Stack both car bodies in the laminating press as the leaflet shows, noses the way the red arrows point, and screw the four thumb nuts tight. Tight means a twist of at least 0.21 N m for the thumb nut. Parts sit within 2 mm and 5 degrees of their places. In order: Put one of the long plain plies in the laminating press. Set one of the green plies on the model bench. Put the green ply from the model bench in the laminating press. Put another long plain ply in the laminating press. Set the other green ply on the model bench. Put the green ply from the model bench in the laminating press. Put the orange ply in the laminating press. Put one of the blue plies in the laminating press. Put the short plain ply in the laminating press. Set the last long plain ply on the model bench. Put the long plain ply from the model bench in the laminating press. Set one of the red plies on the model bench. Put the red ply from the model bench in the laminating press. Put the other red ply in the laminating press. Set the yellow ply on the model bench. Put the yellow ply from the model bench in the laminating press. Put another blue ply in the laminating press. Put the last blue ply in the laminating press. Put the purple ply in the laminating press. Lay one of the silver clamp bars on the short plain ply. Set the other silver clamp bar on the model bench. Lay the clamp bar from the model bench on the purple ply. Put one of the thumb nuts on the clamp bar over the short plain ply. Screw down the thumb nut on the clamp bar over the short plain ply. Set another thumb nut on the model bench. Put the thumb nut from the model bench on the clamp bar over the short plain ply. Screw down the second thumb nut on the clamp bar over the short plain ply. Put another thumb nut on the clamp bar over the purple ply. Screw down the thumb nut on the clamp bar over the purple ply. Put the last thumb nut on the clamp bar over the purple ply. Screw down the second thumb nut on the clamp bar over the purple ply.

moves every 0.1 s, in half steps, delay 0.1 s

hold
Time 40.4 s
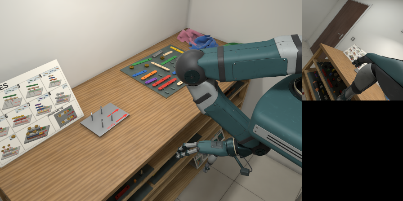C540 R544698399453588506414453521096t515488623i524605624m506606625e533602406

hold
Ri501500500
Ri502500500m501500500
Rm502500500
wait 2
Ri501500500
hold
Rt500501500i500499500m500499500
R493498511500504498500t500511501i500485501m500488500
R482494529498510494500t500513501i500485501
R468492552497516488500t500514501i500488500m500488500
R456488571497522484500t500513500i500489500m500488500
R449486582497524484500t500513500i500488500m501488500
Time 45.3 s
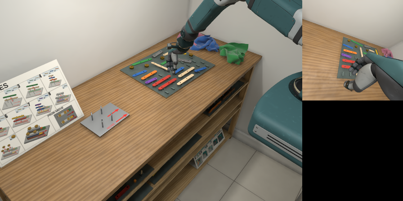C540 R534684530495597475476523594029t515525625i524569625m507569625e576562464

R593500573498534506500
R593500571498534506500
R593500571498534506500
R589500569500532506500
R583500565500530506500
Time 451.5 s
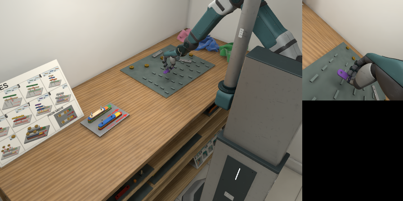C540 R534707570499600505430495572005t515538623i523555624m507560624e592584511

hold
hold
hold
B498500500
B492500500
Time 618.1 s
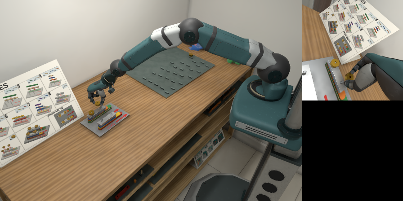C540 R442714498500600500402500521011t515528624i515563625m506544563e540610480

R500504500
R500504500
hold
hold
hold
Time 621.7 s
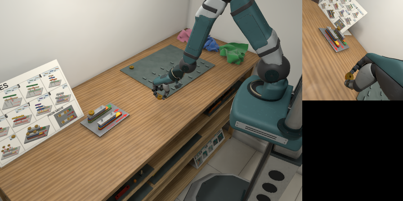C540 R518709506500600500409500542011t515528624i516564626m506544563e569573487

R500560500
R500566500
R500558500
R500544500
R500534500
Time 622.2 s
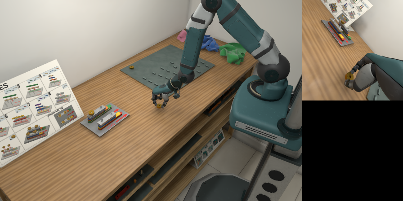C540 R517723506500600500409500542011t515528624i516564626m506544563e560583491

R502526501
R502514501
hold
R500500500
hold
Rt501509498i501490498
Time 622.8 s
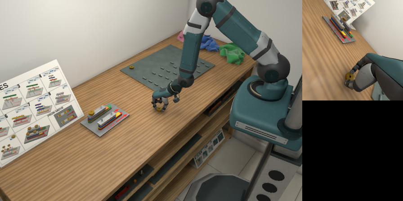C540 R518728506500600500409500542011t515528624i516564626m506544563e556588492

Rt500503499i500497499
Rt500499500i500501500
Rt500497500i500503500
Rt500495500i500505500
Rt500492500i500508499m500500502
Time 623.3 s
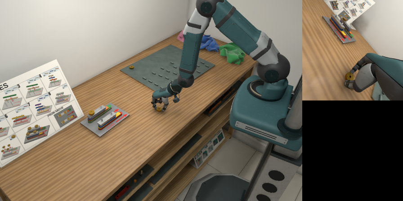C540 R518728506500600500409500542014t515527624i515566626m506544563e556588492

Rt500495500m500498507
Ri500503500m500498508
Rm500499507
Rm500501505
R500496500
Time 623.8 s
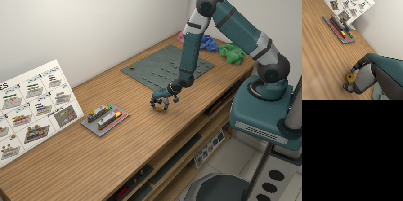C540 R518728506500600500409500542023t515520624i515573626m506542572e556588492

R500480500
R500460500
R500442500
R500432500
R500438500
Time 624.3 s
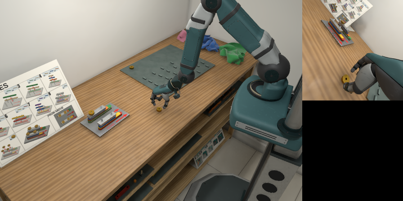C540 R517720506500600500409500542023t515520624i515573626m506543574e561581490

R500450500
R500472500
hold
hold
hold
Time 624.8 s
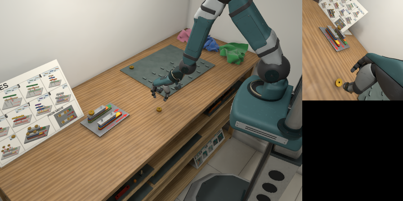C540 R517710506500600500409500542023t515520624i515573626m506543574e568573487

hold
R502516501
R502536501
R499552502
R500558500
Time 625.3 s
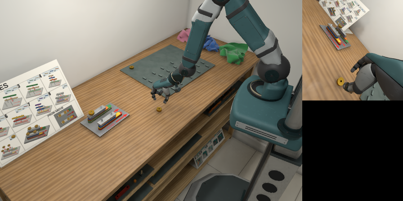C540 R518715506500600500409500542023t515520624i515573626m506543574e566575488

R502552501
R502544501
R500534500
R500528500
R500518500
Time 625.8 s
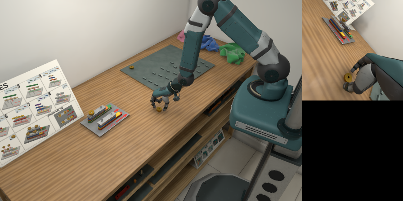C540 R518727506500600500409500542023t515520624i515573626m506543574e556587492

hold
hold
hold
Rt500504500i500494500
hold
Rt500504501i500494500
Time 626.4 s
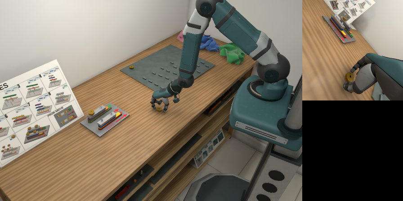C540 R518728506500600500409500542019t515523624i515569626m506543574e556588492

Rt500503501i500494500
Rt500504500i500494500
Rt500506500i500494500
Rt500504500i500498500
Rt500506498i501494498
Rt501510497i502489496m500500497
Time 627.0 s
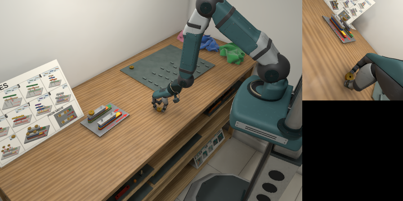C540 R518728506500600500409500542012t515526625i515564626m506544574e556588492

Rt501514496i502485495
Rm500500497
Ri502487496m500500497
Rm500500497
Rm500500497
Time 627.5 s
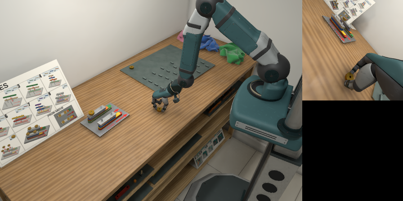C540 R518728506500600500409500542011t515527625i515562625m506544570e556588492

hold
R500492500t501514496m500500497
R500482500
R500460500
R500436500m500500497
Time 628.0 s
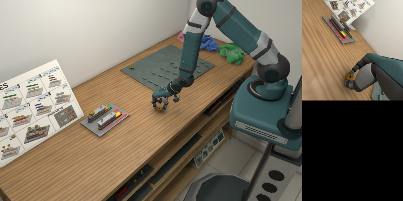C540 R517726506500600500409500542011t515527624i516563625m507544566e558585491

R477428497500498500500
R442442493500492500500
R409462490500490500500m500501499
R391478487500488500500
R385486484500488500500
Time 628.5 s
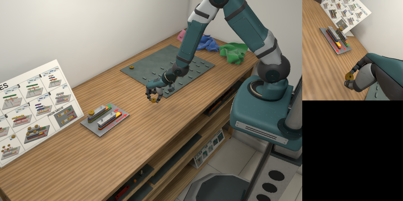C540 R507712505500600500407500538011t515527624i516563625m507544563e563577486

R386488482500490500500
R384488482500490500500
R385488484500490500500
R385488484499492502500
R385488484499492502500
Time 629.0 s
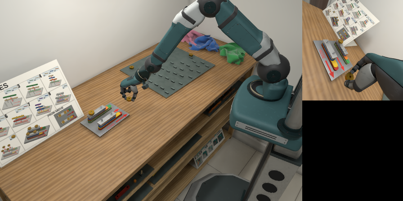C540 R477709502501600500404501528011t515527624i516563625m507545563e555585483

R388488483499492502500
R391490485499494502500
R401490487501494503500
R421492491
R449494492
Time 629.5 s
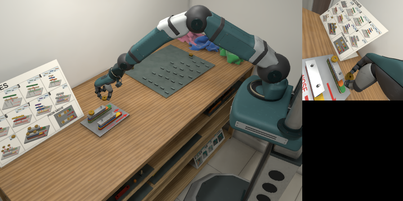C540 R446706499501600500402501522011t515527624i516563625m507545563e543602480

R478498495499500502500
hold
hold
R502512501
R503526499
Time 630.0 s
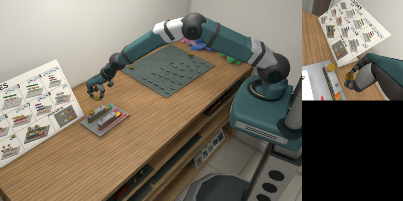C540 R441706498500600500402500522011t515527624i516563625m507545563e542605480

R503530499
R501524498
R500512500
hold
R502500501
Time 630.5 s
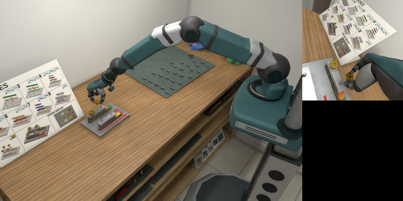C540 R442711498500600500402500522011t515527624i516563625m507545563e541608480

hold
R500500500
R500502500
R502506501
R502506501
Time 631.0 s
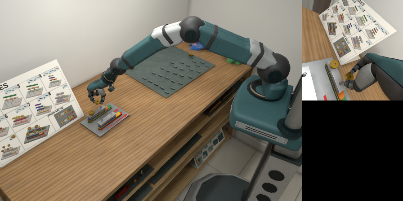C540 R442712498500600500402500522011t515527624i516563625m507545563e541608480

R499506502
R499504502
R500504500
R500506500
R500506500t502514497
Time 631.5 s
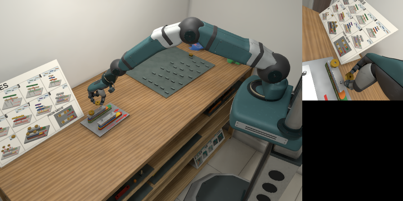C540 R442714498500600500402500522011t515527624i516563625m507545563e541609480

R500506500
R500504500
R502504501
R502504501
hold
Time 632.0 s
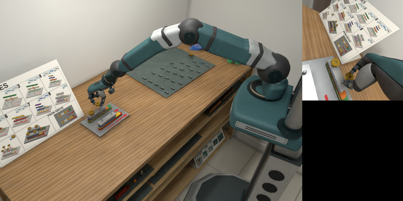C540 R442715498500600500402500522012t516527625i516563625m507545563e540610480

hold
R501500498
hold
R500500500
hold
R500496500
R500488500
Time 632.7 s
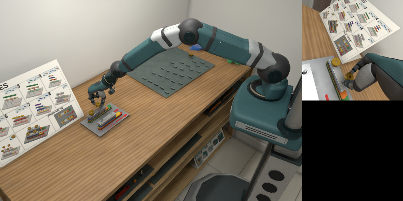C540 R442715498500600500402500522012t515527625i516563625m507545563e540610480

R500482500
R500480500
R500484500
hold
hold
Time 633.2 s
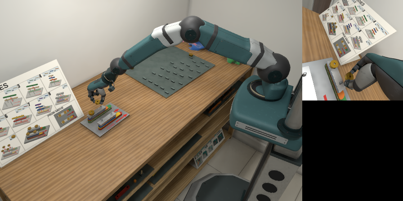C540 R442711498500600500402500522012t516527625i516563625m507545563e541608480

hold
R514486502
R534476506
R563478509500502500500
R587492510500504500500
R601498512500506500500
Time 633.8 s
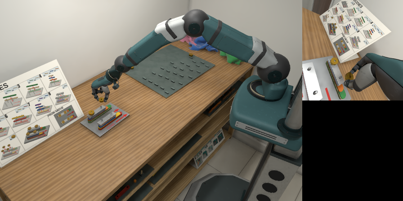C540 R449708499500600500403500522012t516527625i516563625m507545563e545600480

R607500514498508499500
R609498515499508497500
R609500513501508498500
R610500516501508498500
R610500516501508498500
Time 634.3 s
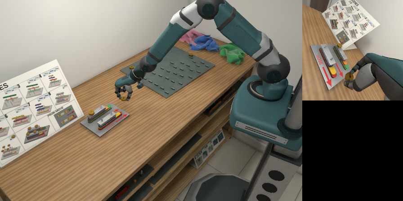C540 R476708501499600500404499528012t516527625i516563625m507545563e555584482

R610500516499510497500
R609500515499510497500
R604500516501510498500
R599500513501510498500
R582500513498510499500
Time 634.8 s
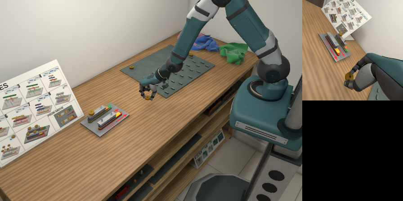C540 R505708504500600500407500536012t516527625i516563625m507545563e566574484

R561500510498508499500
R534502508501504498500
hold
hold
hold
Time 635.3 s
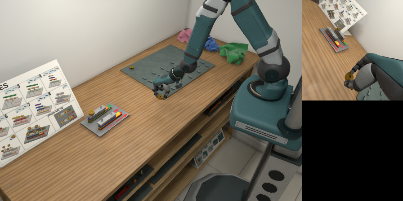C540 R518708506500600500409500542012t516527625i516563625m507545563e570571486

R502520501
R502542501
R500562500
R498566499
R500558500
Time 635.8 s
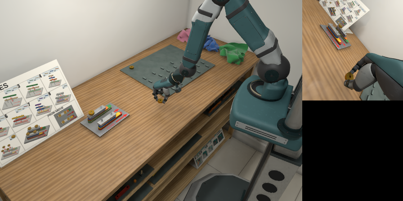C540 R518717506501600500409500542012t516527625i516563625m507545563e562580490

R500544500
R502534501
R500526500
R500514500
hold
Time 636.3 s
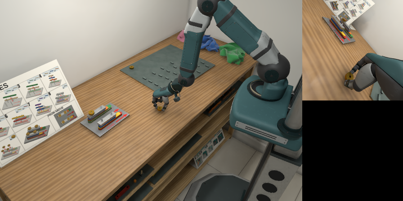C540 R518728506500600500409500542012t516527625i516563625m507545563e556588492

hold
R500500500t501511497i501490497
Rt500504499i500497499
Rt500499500i500501500
Rt500497500i500503500
Rt500495500i500504500
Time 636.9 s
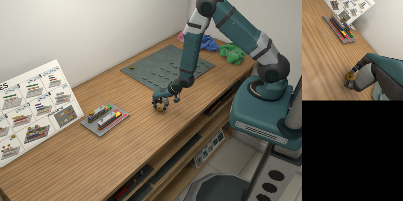C540 R518728506500600500409500542014t516526625i515565626m507545563e556588492

Rt500492500i500510500m500499505
Rt500495500i500508500m500498507
Rt500498500i500504500m500498508
Rm500500506
Rm500501504
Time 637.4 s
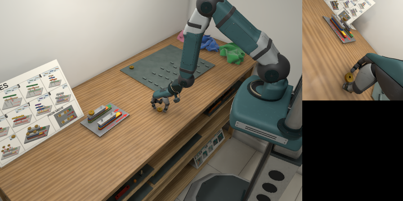C540 R518728506500600500409500542024t516519625i515573626m507543571e556588492

hold
hold
R500496500m500500501
R500480500
R500460500
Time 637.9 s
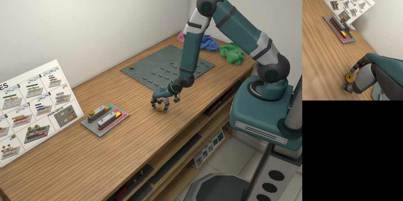C540 R518727506500600500409500542024t516519625i515573626m507544574e556587492

R502442501
R500432500
R501438498
R500450500
R500472500
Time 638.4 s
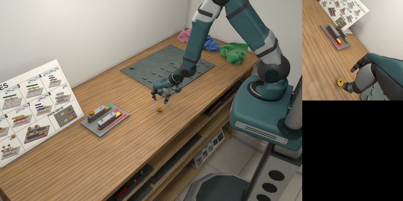C540 R518711506500600500409500542024t516519625i515573626m507544574e568574487

hold
R500500500
hold
R500502500
R500516500
R500534500
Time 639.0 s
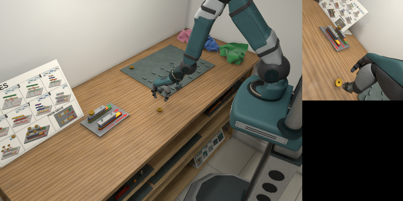C540 R518710506500600500409500542024t516519625i515573626m507544574e568573487

R500552500
R502558501
R503554499
R502542501
R503534499
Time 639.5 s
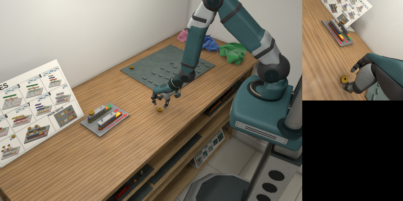C540 R518723506500600500409500542024t516519625i515573626m507544574e559584491

R500528500
R500518500
hold
hold
hold
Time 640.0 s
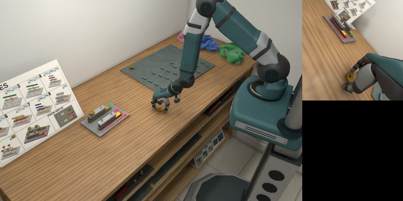C540 R519728506500600500409500542024t516519625i515573626m507544574e556588492

Rt500506500i500495500
hold
Rt499505500i500494500
Rt499505500i500494500
Rt500505500i500494500
Rt500505500i500494500
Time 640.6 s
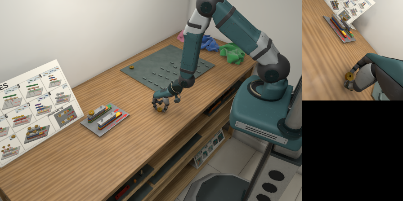C540 R519728506500600500409500542013t515527625i515566626m507544574e556588492

Rt500503499i500496499
Rt500508497i501492497m500500498
Rt501513496i502487495m500500497
Rt501514496i502487496m500500497
Rm500500497
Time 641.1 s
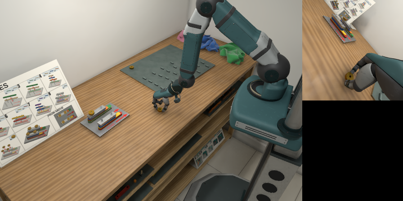C540 R519728506500600500409500542011t515528624i515564625m507544572e556588492

Rm500500497
Rm500500497
Rm500500497
hold
R500494500m500500497
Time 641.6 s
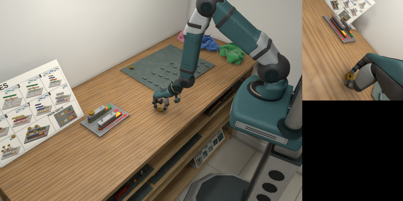C540 R519728506500600500409500542011t515528624i515564625m507544567e556588492

R500482500
R498460499m500500497
R498436499
R477428497500498500500
R442442493500494500500m499501499
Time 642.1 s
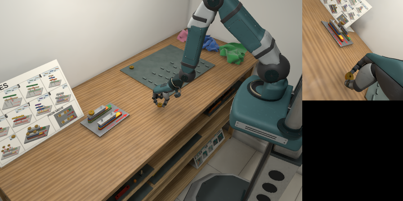C540 R518718506500600500409500541011t515528624i515564625m507544564e561581490

R407462489500490500500
R389478486500488500500
R385486484500488500500
R385486484500488500500
R386488482500490500500
